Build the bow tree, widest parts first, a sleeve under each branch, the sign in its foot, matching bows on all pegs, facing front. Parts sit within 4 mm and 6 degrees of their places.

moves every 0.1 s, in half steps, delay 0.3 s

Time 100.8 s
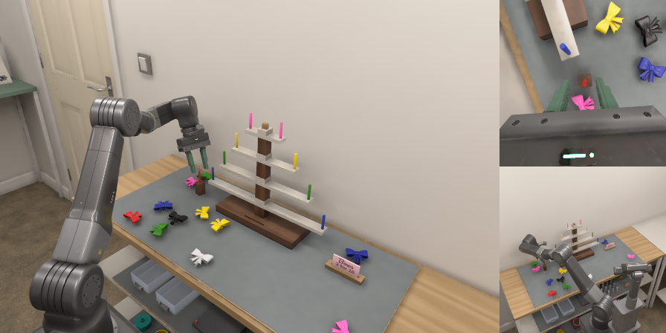C528 R457671549521594472421500439042e413591482

hold
hold
hold
hold
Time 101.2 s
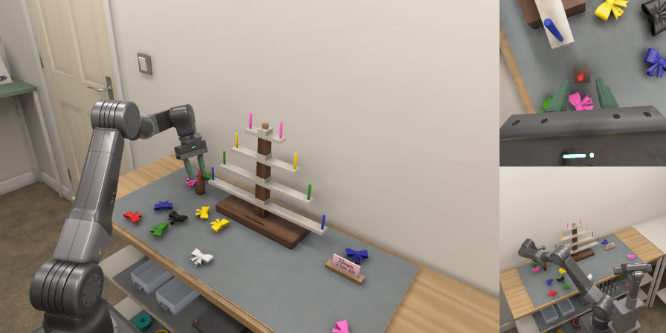C528 R455676549521594473421500438042e413592483

hold
R502496499
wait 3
R504516493
R507532487500498500500
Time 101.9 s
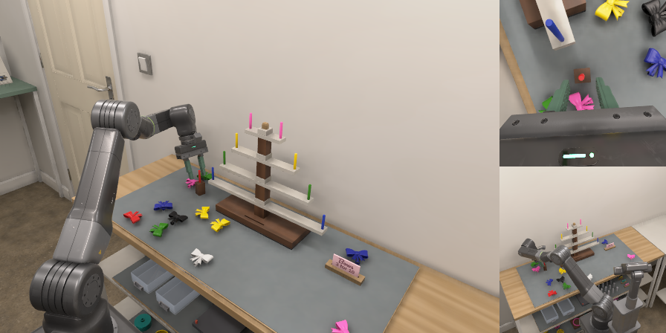C528 R456676549521594473421500438042e413593483

R510542484
R510540486
R507530487
R504518493
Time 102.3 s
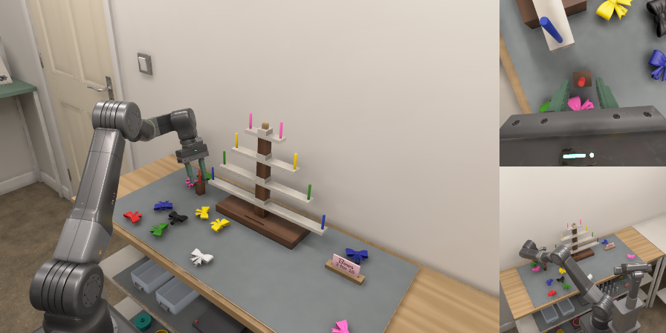C528 R457680548521594473422500438042e413593483

R501506494
hold
R500498498
hold
